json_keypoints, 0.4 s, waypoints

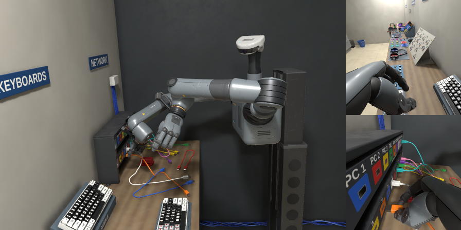R 659 -30 109, 52 -17 -84, -30 -95 1, 0, tips 22 38 124, 25 63 125, 6 44 75, -13 40 67. L 507 381 291, 54 6 -84, 10 -100 0, 9, tips 25 -28 124, 25 -64 125, 6 -43 75, -13 -40 67. Base. Camera 450 1424 674, -1 -97 -25, -100 2 -5
{"right": {"points": [596.9, -9.5, 210.4, 661.6, -20.1, 109.4, 655.7, -39.1, 109.6], "thumb": [21.5, 38.1, 123.6], "index": [25.0, 63.3, 125.4], "middle": [5.6, 43.9, 74.9], "ring": [-13.1, 40.4, 67.0]}, "left": {"points": [441.2, 374.1, 391.6, 508.0, 366.4, 291.1, 505.1, 395.2, 291.2], "thumb": [25.2, -28.4, 124.4], "index": [25.1, -64.3, 124.6], "middle": [5.6, -43.5, 74.6], "ring": [-13.1, -40.3, 66.8]}, "base": [0.0, 0.0, 0.000]}

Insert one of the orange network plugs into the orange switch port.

{"right": {"points": [606.8, -7.9, 210.3, 671.0, -21.3, 109.3, 664.2, -40.1, 109.5], "thumb": [23.6, 53.8, 117.8], "index": [24.0, 49.8, 120.8], "middle": [5.6, 44.2, 75.1], "ring": [-13.0, 40.6, 67.0]}, "left": {"points": [441.2, 373.7, 391.7, 507.9, 366.1, 291.2, 505.1, 394.6, 291.3], "thumb": [25.4, -28.6, 124.7], "index": [25.1, -65.1, 124.1], "middle": [5.6, -43.4, 74.6], "ring": [-13.0, -40.4, 66.7]}}
